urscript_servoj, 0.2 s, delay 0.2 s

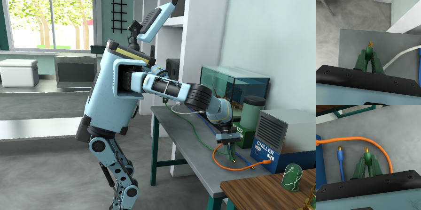R joints 108 51 -117 88 -115 80 -47, 513 -456 846, 3 -49 -87, -100 -5 0, 18. L joints 112 58 -120 117 59 -89 147, 416 397 872, 8 50 -86, 99 -16 0, 18. Torso joints 459. Base. Camera -112 -1277 1415, 26 91 -31, 97 -25 6
servoj([1.8785, 0.8916, -2.0336, 1.5365, -2.0087, 1.4001, -0.8237]) # right
rq_move(214) # right
servoj([1.9632, 1.0165, -2.0997, 2.0492, 1.0351, -1.5601, 2.5640]) # left
rq_move(214) # left
set_torso([0.459])
set_base([0.000, 0.000, 0.0000])

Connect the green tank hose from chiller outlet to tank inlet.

servoj([1.9378, 0.9302, -2.0718, 1.6145, -2.0407, 1.3422, -0.9804]) # right
rq_move(254) # right
servoj([1.9617, 1.0004, -2.1029, 2.3458, 0.9731, -1.6706, 2.6480]) # left
rq_move(254) # left
